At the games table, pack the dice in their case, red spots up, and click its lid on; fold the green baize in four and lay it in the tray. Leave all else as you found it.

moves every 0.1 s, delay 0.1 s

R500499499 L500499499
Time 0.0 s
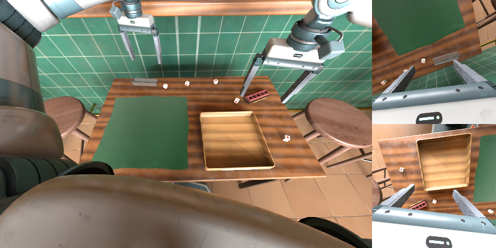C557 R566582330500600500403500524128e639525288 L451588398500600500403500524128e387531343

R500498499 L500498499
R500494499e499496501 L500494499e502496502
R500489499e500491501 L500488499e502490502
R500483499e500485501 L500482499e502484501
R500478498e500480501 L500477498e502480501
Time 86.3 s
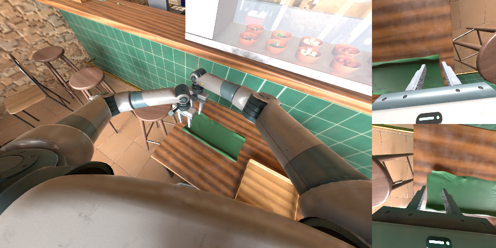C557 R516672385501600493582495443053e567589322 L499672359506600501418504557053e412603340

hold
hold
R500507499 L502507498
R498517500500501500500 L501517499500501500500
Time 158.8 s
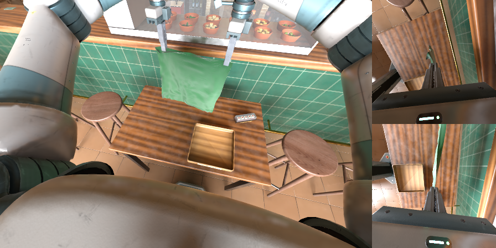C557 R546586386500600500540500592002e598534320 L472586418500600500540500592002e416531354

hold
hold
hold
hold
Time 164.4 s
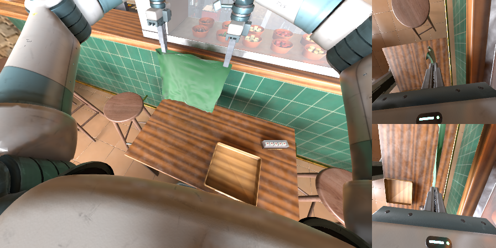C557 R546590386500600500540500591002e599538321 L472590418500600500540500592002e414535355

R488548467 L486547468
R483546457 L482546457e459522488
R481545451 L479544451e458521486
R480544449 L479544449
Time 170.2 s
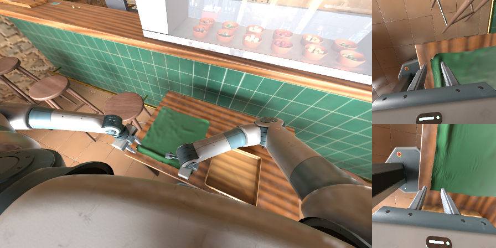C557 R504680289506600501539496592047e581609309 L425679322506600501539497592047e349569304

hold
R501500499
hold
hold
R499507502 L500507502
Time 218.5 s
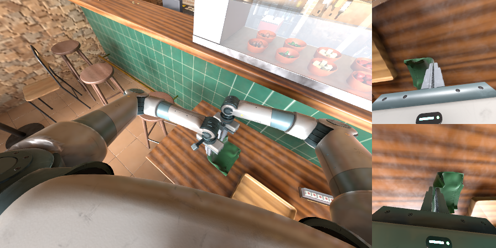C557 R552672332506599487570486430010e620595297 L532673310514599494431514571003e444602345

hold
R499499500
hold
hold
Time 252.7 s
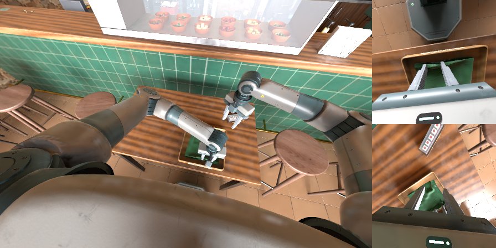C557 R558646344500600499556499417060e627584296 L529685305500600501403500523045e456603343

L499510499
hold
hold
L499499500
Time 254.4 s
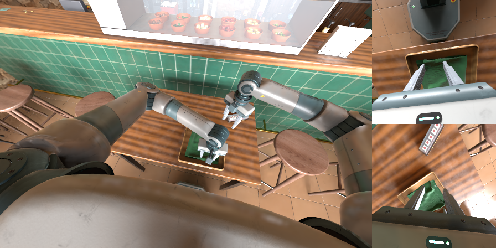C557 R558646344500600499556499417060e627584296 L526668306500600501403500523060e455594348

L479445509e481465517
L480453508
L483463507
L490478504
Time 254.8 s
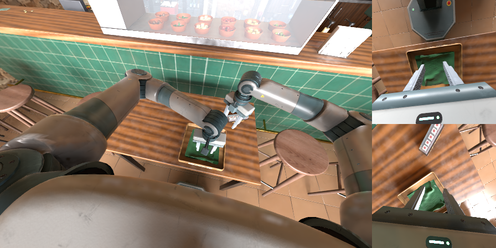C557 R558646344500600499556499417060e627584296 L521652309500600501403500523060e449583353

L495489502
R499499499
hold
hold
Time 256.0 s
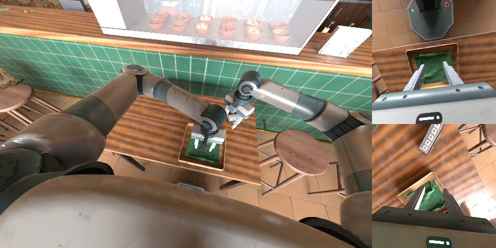C557 R558646344500600499556499417060e627584296 L520651310500600500403500523060e448581354

done
